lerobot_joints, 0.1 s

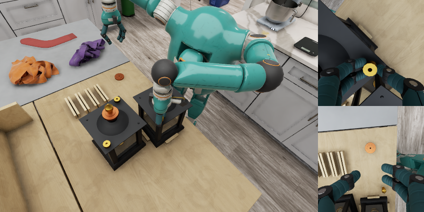R joints 146 116 -113 129 -65 102 63, 271 -375 268, 0 0 -100, -93 37 0, 37, tips 0 -28 146, 12 26 147, -12 27 147. L joints 112 38 -82 73 -71 93 80, 511 47 225, -3 1 -100, 93 37 -2, 15, tips 0 17 145, 12 -16 147, -12 -14 146. Torso joints 478. Base. Camera 827 197 770, -53 -27 -80, -53 85 7
{"right_j1.pos": 146.4, "right_j2.pos": 115.6, "right_j3.pos": -112.9, "right_j4.pos": 129.4, "right_j5.pos": -65.1, "right_j6.pos": 101.6, "right_j7.pos": 63.2, "right_grip.pos": 30, "right_thumb_x.pos": 0.0, "right_thumb_y.pos": -27.8, "right_thumb_z.pos": 145.8, "right_index_x.pos": 11.5, "right_index_y.pos": 26.5, "right_index_z.pos": 146.5, "right_middle_x.pos": -11.5, "right_middle_y.pos": 27.1, "right_middle_z.pos": 146.8, "left_j1.pos": 112.2, "left_j2.pos": 38.3, "left_j3.pos": -81.5, "left_j4.pos": 73.4, "left_j5.pos": -71.3, "left_j6.pos": 93.0, "left_j7.pos": 80.2, "left_grip.pos": 12, "left_thumb_x.pos": 0.0, "left_thumb_y.pos": 16.7, "left_thumb_z.pos": 145.1, "left_index_x.pos": 11.5, "left_index_y.pos": -16.2, "left_index_z.pos": 146.6, "left_middle_x.pos": -11.5, "left_middle_y.pos": -14.4, "left_middle_z.pos": 146.1, "t1.pos": 478.1, "forward.pos": 0.0, "left.pos": 0.0, "turn_left.pos": 0.0}

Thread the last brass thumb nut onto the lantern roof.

{"right_j1.pos": 146.4, "right_j2.pos": 115.7, "right_j3.pos": -112.8, "right_j4.pos": 129.4, "right_j5.pos": -65.1, "right_j6.pos": 101.7, "right_j7.pos": 63.1, "right_grip.pos": 29, "right_thumb_x.pos": 0.0, "right_thumb_y.pos": -27.7, "right_thumb_z.pos": 145.9, "right_index_x.pos": 11.5, "right_index_y.pos": 26.8, "right_index_z.pos": 146.5, "right_middle_x.pos": -11.5, "right_middle_y.pos": 26.8, "right_middle_z.pos": 147.0, "left_j1.pos": 111.0, "left_j2.pos": 37.6, "left_j3.pos": -79.1, "left_j4.pos": 73.7, "left_j5.pos": -73.8, "left_j6.pos": 94.7, "left_j7.pos": 51.3, "left_grip.pos": 0, "left_thumb_x.pos": 0.0, "left_thumb_y.pos": -3.1, "left_thumb_z.pos": 136.2, "left_index_x.pos": 11.5, "left_index_y.pos": 1.4, "left_index_z.pos": 139.7, "left_middle_x.pos": -11.5, "left_middle_y.pos": -0.5, "left_middle_z.pos": 140.9, "t1.pos": 478.0, "forward.pos": 0.0, "left.pos": 0.0, "turn_left.pos": 0.0}
